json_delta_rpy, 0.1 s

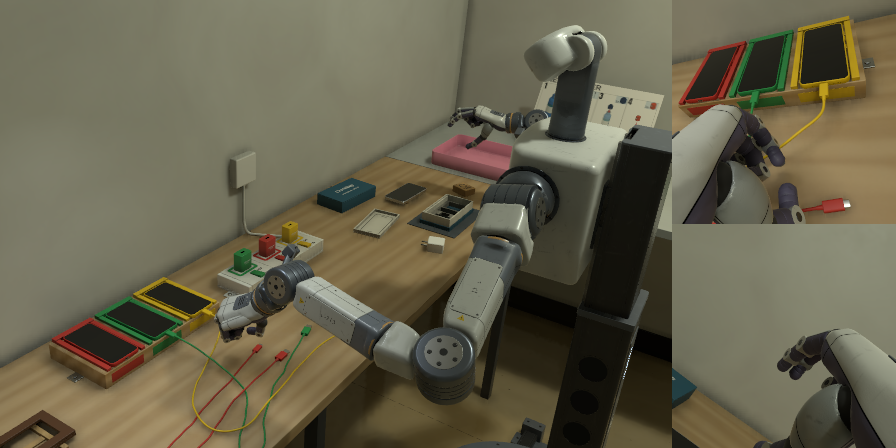R 458 -521 222, 70 11 -70, 70 10 71, 69, tips 15 5 124, 23 88 126, 6 89 125, -10 40 66, -22 40 59. L 501 475 56, 14 -27 -95, -92 -39 -3, 8, tips 17 -30 107, 18 -63 108, 7 -43 74, -10 -40 66, -21 -39 60. Base. Camera -246 1421 894, 45 -78 -44, -85 -52 5

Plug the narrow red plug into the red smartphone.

{"right": {"grip": 0.71}, "left": {"position": {"x": -3.7, "y": -3.7, "z": -6.5}, "rotation": {"roll": -0.1, "pitch": -0.3, "yaw": -3.4}}}
